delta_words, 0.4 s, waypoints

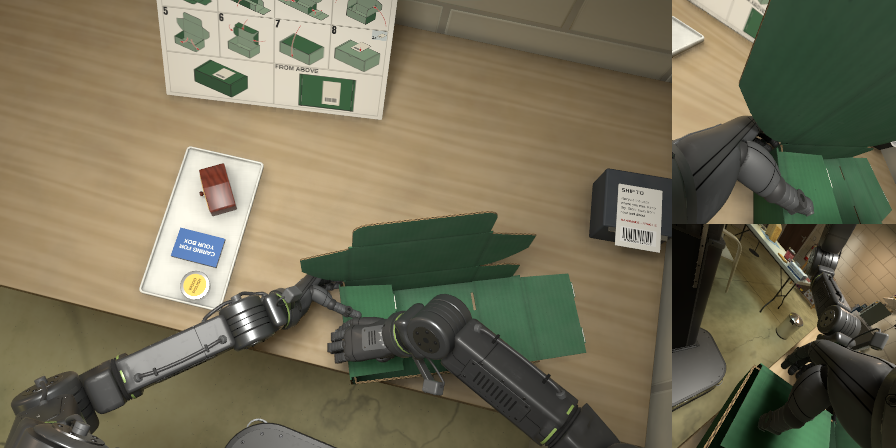R 46 1120 156, 0 100 0, -100 0 -2, 62, tips 12 2 105, 18 76 105, 3 76 105, -10 77 102, -23 78 91. L 32 1155 264, 93 33 -14, 4 -47 -88, 75, tips 13 5 104, 18 -82 106, 4 -83 105, -10 -83 103, -23 -83 88. Base. Camera 2043, 0 95 32, 100 0 0

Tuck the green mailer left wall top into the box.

R right 5 down 25 near 7 ccw 3 close 5t500505500i500497500m500498500r500496500l500497501 L left 1 down 3 away 1 tipaway 1 close 16t491486501i500500500m500501500r500500500l500500501 B500500500
